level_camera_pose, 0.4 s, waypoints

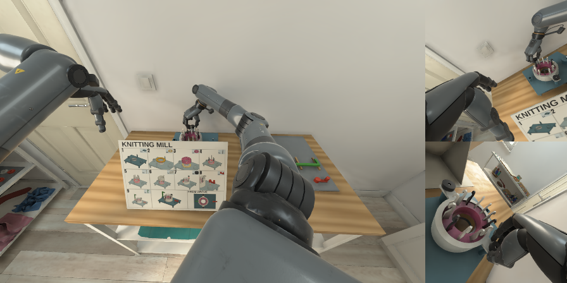R -124 507 702, -3 99 14, -98 0 -22, 22, tips 17 26 124, 25 64 125, 6 64 125, -13 41 67. L -347 260 406, -1 100 0, 15 0 -99, 96, tips 17 13 122, 29 -106 123, 6 -107 125, -18 -107 121. Base. Head -58 42. Camera 1425, 0 67 74, 100 0 0
R469627426497599514402500478022t500500500i500500500m500500500r500500500 L413565352499600500515500401096t500500500i500500500m500500500r500500500 B500500500 E500500

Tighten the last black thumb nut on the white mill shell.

R468627425497599514402500478005t501515495i500491498m500492497r500500499 L413565351
